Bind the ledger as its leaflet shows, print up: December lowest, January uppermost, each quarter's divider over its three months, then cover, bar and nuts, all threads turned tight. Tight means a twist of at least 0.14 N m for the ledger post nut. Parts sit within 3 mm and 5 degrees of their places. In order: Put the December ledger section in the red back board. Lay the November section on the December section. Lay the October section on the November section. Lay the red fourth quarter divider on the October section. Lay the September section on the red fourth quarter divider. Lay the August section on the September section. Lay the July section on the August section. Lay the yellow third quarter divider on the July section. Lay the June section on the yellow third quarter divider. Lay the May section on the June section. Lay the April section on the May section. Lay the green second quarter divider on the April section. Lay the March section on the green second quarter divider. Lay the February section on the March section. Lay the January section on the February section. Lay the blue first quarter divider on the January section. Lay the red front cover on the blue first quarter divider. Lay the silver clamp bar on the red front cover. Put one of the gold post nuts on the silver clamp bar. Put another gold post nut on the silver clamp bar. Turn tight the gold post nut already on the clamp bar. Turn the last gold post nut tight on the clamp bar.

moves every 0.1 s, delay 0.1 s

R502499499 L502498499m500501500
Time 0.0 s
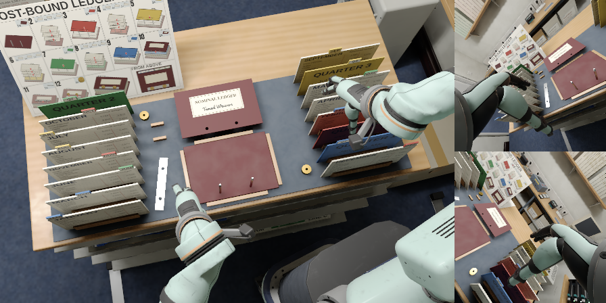C571 R561700342500600500455500589081t513490603i518589604m503590605e642658347 L488715294500600500545500411081t513510603i518411604m503410605e475699208

Rt500506501i500494501m500494500 Lt500494501i500506501m500506500
Rt500511501i500489501m500488500 Lt500489501i500511501m500512500
R501498500t500511501i500488501m500488500 Lt500488501i500512501m500512500
Rt500512500i500489500m500488500 Lt500488500i500511500m500512500
Rt500511500i500489500m500488500 Lt500489500i500511500m500512500
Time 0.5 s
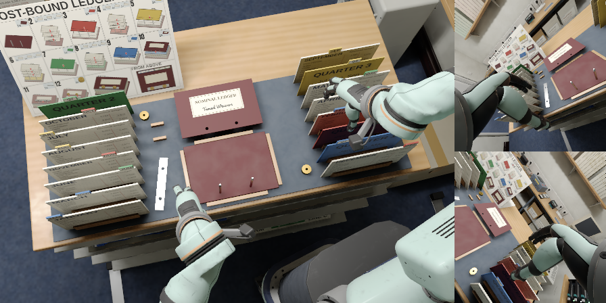C571 R561700342500600500455500589067t513499605i518578606m503579605e642658347 L488715294500600500545500411067t513500605i518422606m504421605e475699208

Rt500512500i500490500m500488500 Lt500488500i500510500m500512500
Rt500512500i500489500m500488500 Lt500488500i500511500m500512500
Rt500511500i500488500m500488500 Lt500489500i500512500m500512500
Rt500510500i500487500m500488500 Lt500490500i500513500m500512500
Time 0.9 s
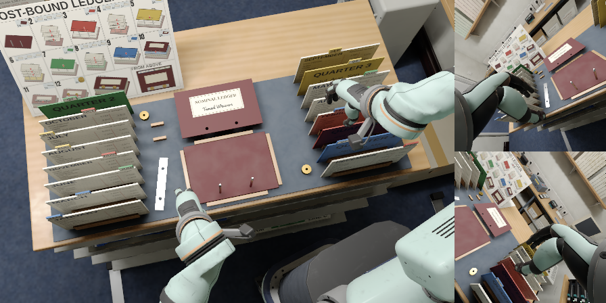C571 R560700342500600500455500589039t513513605i518565606m503565605e642658347 L488715294500600500545500411039t513487605i518435606m504436605e475699208

Rt500510500i500493500m500495500 Lt500490500i500506500m500505500
Rt500504500i500495500m500495500 Lt500496500i500505500m500504500
Rt500504500 Lt500496500m500502500
Rt500503499i500496499m500497499 Lt500497499i500505499m500503499
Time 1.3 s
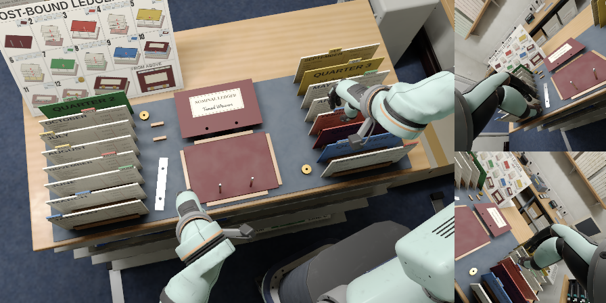C571 R560700342500600500455500589018t513524605i518554606m503555606e642658347 L488715294500600500545500411018t513476605i518446606m504446605e475699208

Rt501508498i500494498m500496499 Lt501491498i500507498m500504499
Rt500501500i500501500m500500499 Lt500499500i500499500m500501500
Ri500502500m500501500 Li500497500m500499500
R502499499
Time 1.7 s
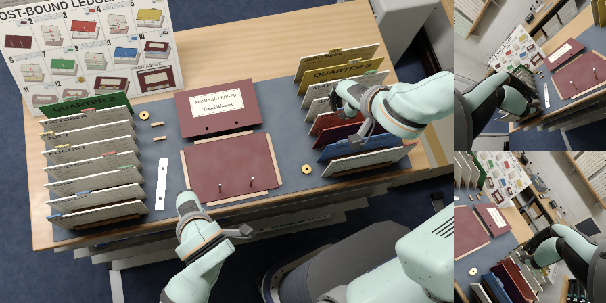C571 R560700342500600500455500589008t513529604i518549605m503551605e642658347 L488715294500600500545500411008t513470604i518451605m504449605e475699208

Ri500501500 Li500499500m500499500
hold
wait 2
R503497499 L502497499
L503497499
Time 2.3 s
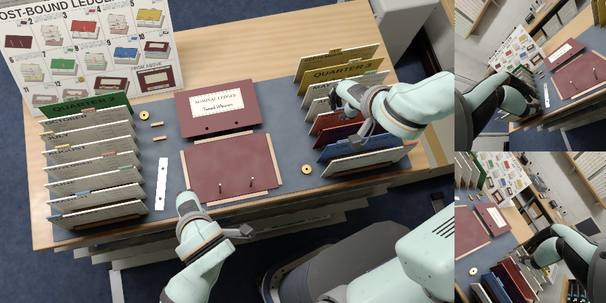C571 R561700342500600500455500589013t513527605i518552605m503552605e642658347 L488715293500600500545500411013t513473605i518448605m504448605e475699208

hold
hold
hold
R502497499 L501496499
R502492498e501492497 L502491498e501493498
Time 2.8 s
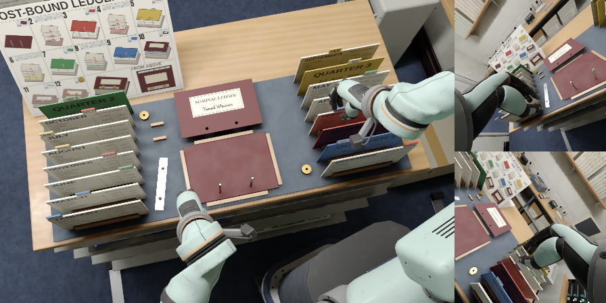C571 R561700342500600500455500589013t513527605i518552605m503552605e643658347 L489715293500600500545500411013t513473605i518448605m504448605e475699208

R503485498e502483493 L502485498e502484496
R503478498501500501500e503477492 L502479498501500501500e504475495
R503475498e502476492 L503475498e505470495
R502473499e502475491 L503472498e505468496
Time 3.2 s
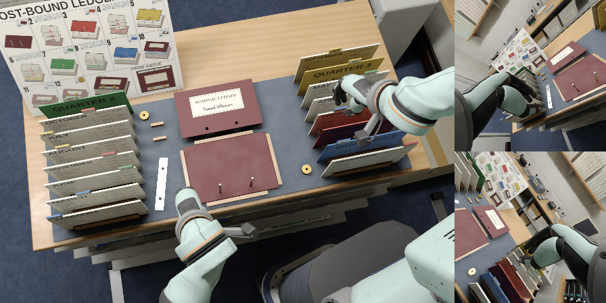C571 R561692342500600501455499589013t513527605i518552605m503552605e644651344 L489707293500600501545501411013t513473605i518448605m504448605e476693207

R501477500e501477493 L501476499e505471496
R501480500e500479495 L501479500e504472496
R501478501e501479495 L501478501e504471496
R501478501e501479495 L501478500500500500500e504472496
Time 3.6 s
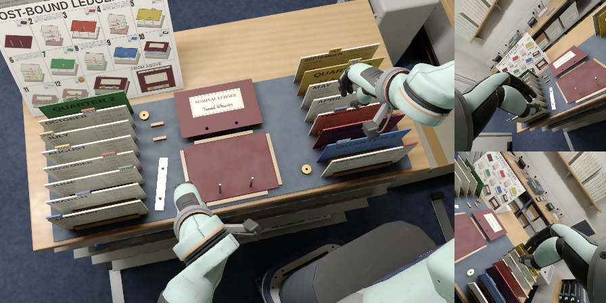C571 R561682342500600500455499589013t513527605i518552605m503552605e645641341 L489697293500600501545501411013t513473605i518448605m504448605e478679205

R502480500e500480496 L502480499e504474497
R502481499500500500500e500480496 L502480499e504474497
R502480500e500480496 L501480500e504473497
R501481500e500480497 L501481500e504473497
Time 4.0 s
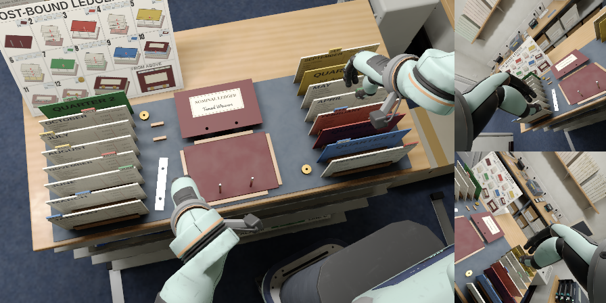C571 R561673342500600500455500589013t513527605i518552605m503552605e645631338 L489688293500600500545500411013t513473605i518448605m504448605e480667203

R501481500e500480497 L501480500e504473497
R501482500e500480497 L501481500500500500500e503473498
R502487500e500481499 L502486500e502476498
R502493500e500489500 L502493500500500500500
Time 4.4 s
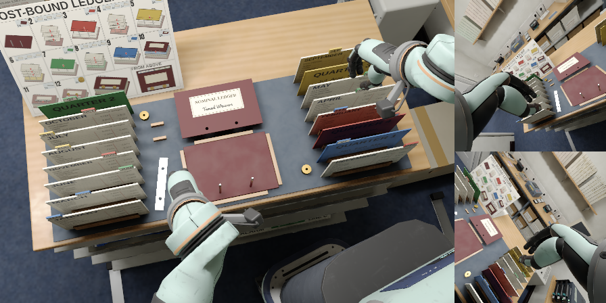C571 R561665342500600500455500589013t513527605i518552605m503552605e646622337 L489680293500600500545500411013t513473605i518448605m504448605e482654202

R501498500499500500500
L501499500
hold
hold
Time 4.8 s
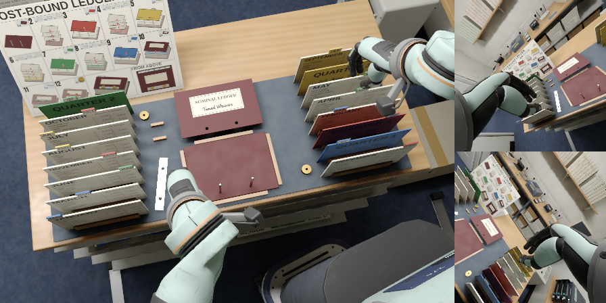C571 R561665342500600499455501589013t513527605i518552605m503552605e645619337 L488680293500600500545500411013t513473605i518448605m504448605e483651202

R503497499
B501504498
B503512494
B505523489
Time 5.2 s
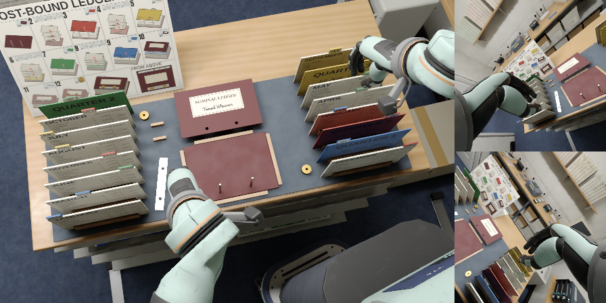C571 R561664342500600499455500589013t513527605i518552605m503552605e645619337 L488679294500600500545500411013t513473605i518448605m504448605e482651202

B508534483
B510543479
B512550476
B514556472
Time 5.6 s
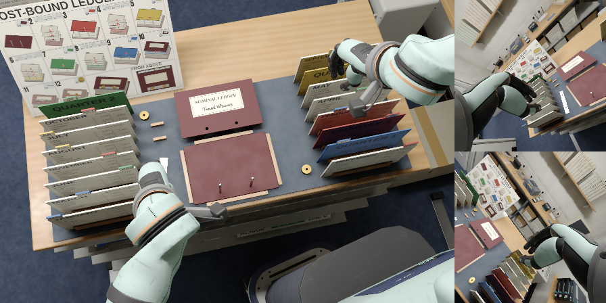C571 R550665341500600499460500592013t513527605i518552605m503552605e634619331 L474680296500600500540500408013t513473605i518448605m504448605e465652204

B515560470
B515561470
B515561470
B514557471
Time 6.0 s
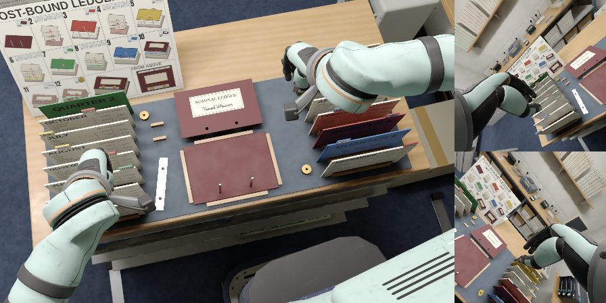C571 R530665339500600500469500595013t513527605i518552605m503552605e616619323 L451680302500600500531500405013t513473605i518448605m504448605e435651211

B513553474
B511547477
B509538481
B507529486
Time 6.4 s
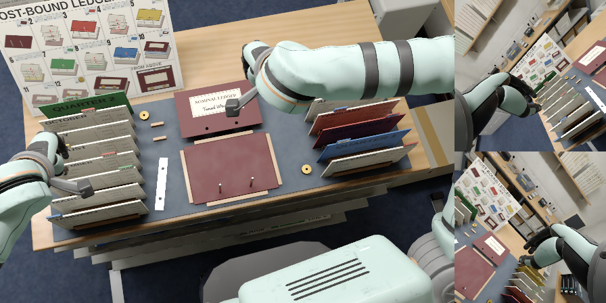C571 R514665340500600499476501597013t513527605i518552605m503552605e598619316 L432680309500600500524500403013t513473605i518448605m504448605e409650220

B504518491
B502507496
hold
hold
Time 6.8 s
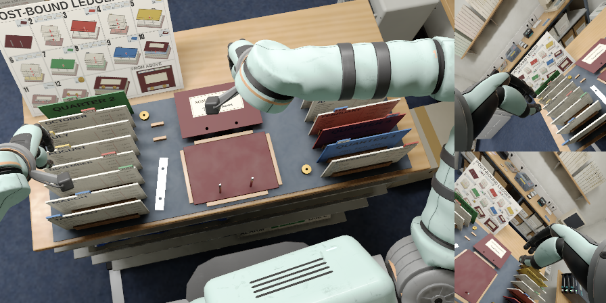C571 R510665340500600499479501598013t513527605i518552605m503552605e592619314 L428680311500600500521500402013t513473605i518448605m504448605e400650224

hold
hold
hold
L498500500500500499500
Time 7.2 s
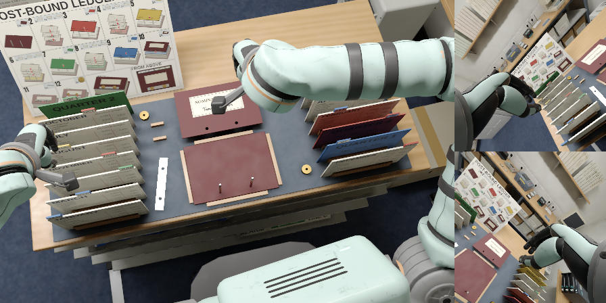C571 R511664340500600499479501598013t513527605i518552605m503552605e591619314 L429680311500600500521500402013t513473605i518448605m504448605e399651224

L498505503502500496500
L494514509504500490500
L489525516506500483500
L485538520508500479500e487558501
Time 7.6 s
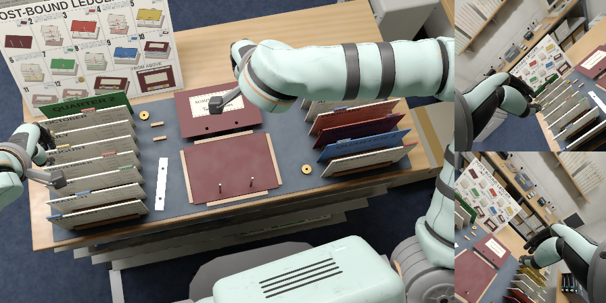C571 R511664340500600500479500598013t513527605i518552605m503552605e591619314 L426685315512599504521502402013t513473605i518448605m504448605e397656224

L484549522510499477500
L489556523510498476500
L496556520509497479500
L504550515508497484500
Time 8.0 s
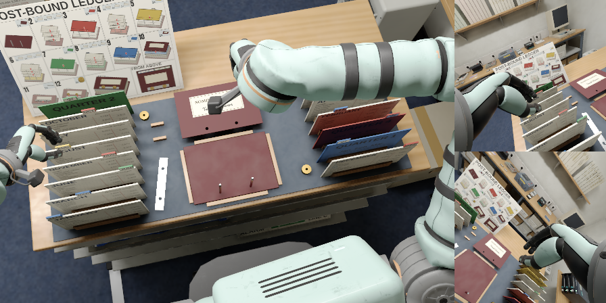C571 R510665340500600500479501598013t513527605i518552605m503552605e591619314 L421707325545588518525507403013t513473605i518448605m504448605e394685224

L508537510506497489500e510542498
L507521505504498493500e507523498
L504507501e503509499
L501501500e501504500
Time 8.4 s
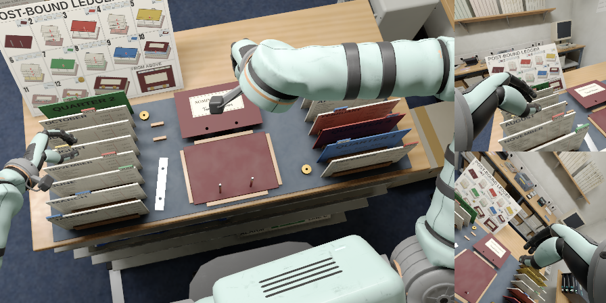C571 R511664340500600500479500598013t513527605i518552605m503552605e592619314 L423721330557578526529511405013t513473605i518448605m504448605e397704224

hold
hold
hold
hold
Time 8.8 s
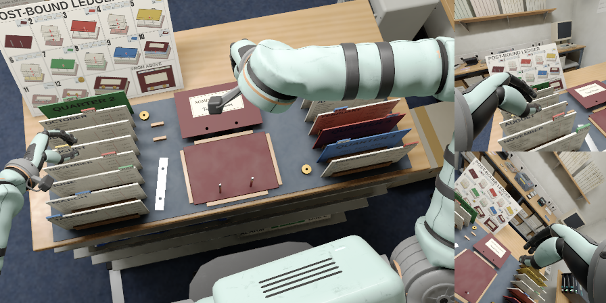C571 R510664340500600499479501598013t513527605i518552605m503552605e591619314 L423722330557578526529511405013t513473605i518448605m504448605e398705224

hold
R501502497498500502500
R497506493493500504500
R493511488489500507500
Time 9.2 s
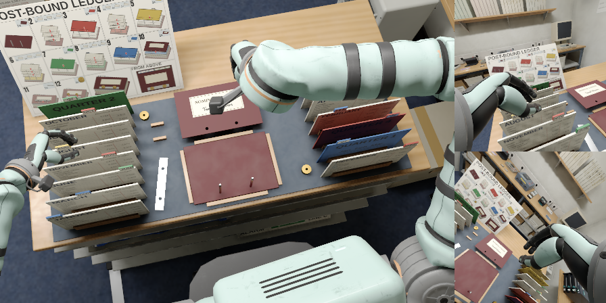C571 R510666340498600497479503598013t513527605i518552605m503552605e592620315 L423721330557578526529511405013t513473605i518448605m504448605e397705224

R491515484485500510500e504514512
R489516479479501513500e506518514
R487515474474502516500e508524518
R486512470469504519500e510531520
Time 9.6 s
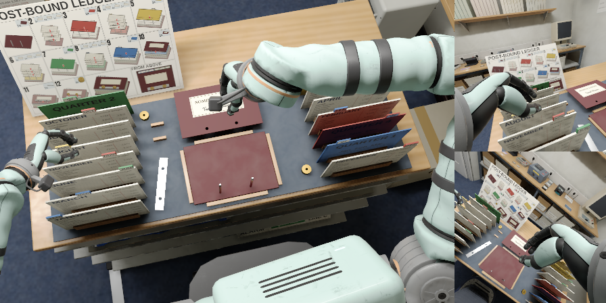C571 R504672331482594470477526594013t513526605i518552605m503552605e593626320 L423721330557578526529511405013t513473605i518448605m504448605e397705224

R486506467464507521500e512536520
R487497467459509522500e515542520
R490487469454511522500e516545518
R494477476448513522500e519550515
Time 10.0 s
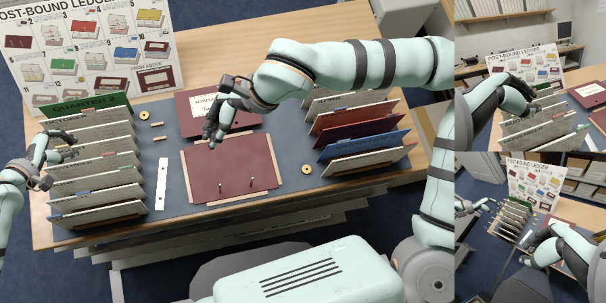C571 R497672315453554430473567570013t513526605i518552605m503552605e598641328 L423721330557578526529511405013t513473605i518448605m504448605e397705224

R500467486443516522500
R508459501439517520500
R518456517434517518500
R528460534430517517500
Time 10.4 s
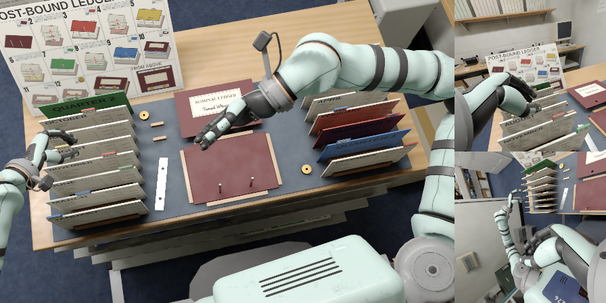C571 R497655312430471435459591504013t513526605i518552605m503552605e607663333 L423721330557578526529511405013t513473605i518448605m504448605e397705224

R538468550428516516500
R548480561426515516500
R557496568425513516500
R564514569426510517500
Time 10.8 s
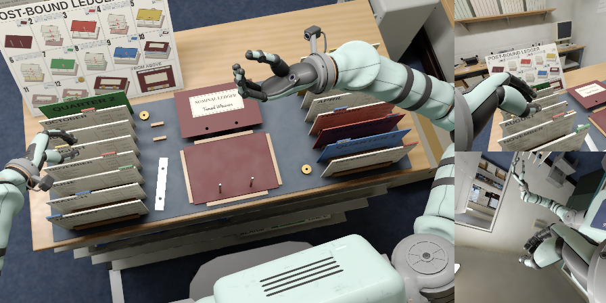C571 R514642339434427518436541435013t513526605i518552605m503552605e621689327 L423721330557578526529511405013t513473605i518448605m504448605e397705224

R569532563427508518500
R572547554428508519500
R571557541431507520500
R568563525434506521500
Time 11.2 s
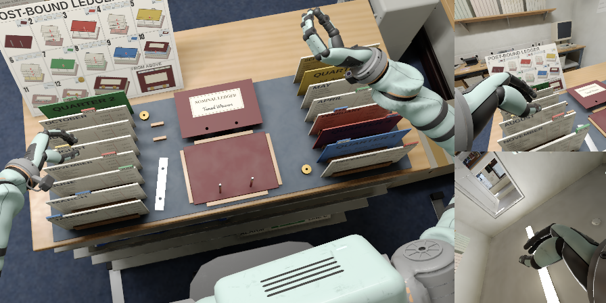C571 R545660368454478586429451449013t513526605i518552605m503552605e636708309 L423721330557578526529511405013t513473605i518448605m504448605e397705224

R563566510437507521500e522519446
R557565496442507520500e518515447
R550561484446507519500e517508448
R543554475449508518500e515501451
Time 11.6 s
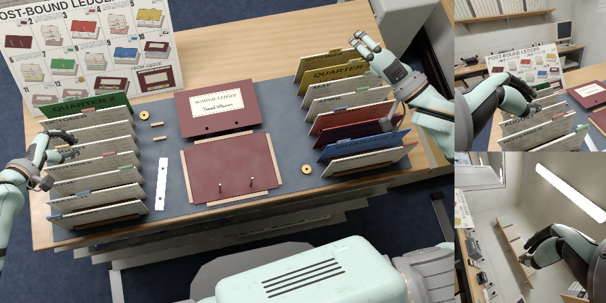C571 R571691371457547577449417522013t513526605i518552605m503552605e648714285 L423721330557578526529511405013t513473605i518448605m504448605e398705224

R537546468453508517500e512495455
R530539464458507515500e511491458
R524531463463507513500e509488464
R519524464466506511500e508486469
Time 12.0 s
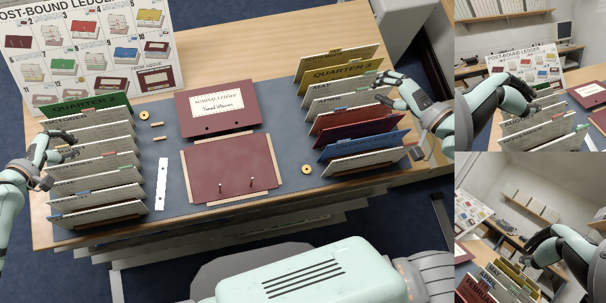C571 R586712356448576539472442577013t513526605i518552605m503552605e654713265 L423721330557578526529511405013t513473605i518448605m504448605e398705224

R515519467471505509500e506485474
R511513471476505508500e505485478
R508509475480504506500e504487483
R506506480484502504500e503489488
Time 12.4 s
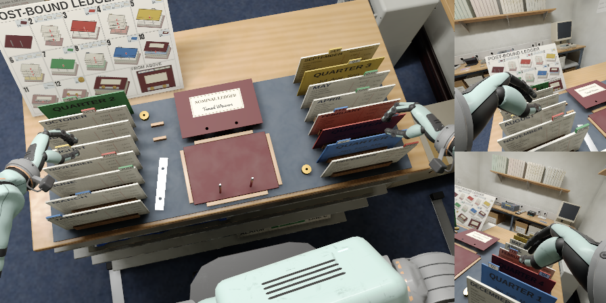C571 R592720341440579511485475596013t513526605i518552605m503552605e657707253 L423721330557578526529511405013t513473605i518448605m504448605e398705224

R504503486489501503500e502492493
R502501492494501501500
hold
hold
